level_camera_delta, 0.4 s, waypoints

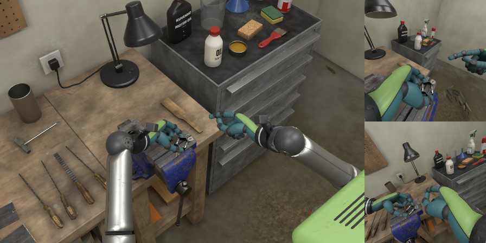R 90 867 662, -82 57 -4, -5 1 100, 0, tips 33 78 95, 29 110 122, 6 40 64, -10 37 59, -22 37 55. L -16 925 680, 73 69 -4, -6 0 -100, 21, tips 15 -22 124, 15 -72 125, 6 -43 73, -10 -40 66, -21 -39 59. Camera 1129, -1 77 64, 100 1 0

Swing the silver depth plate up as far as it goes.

R495503500t500500500i500500500m500500500r500500500l500500500 L500491500500499499483t502482496i502517496m500500495r500500495l501499496
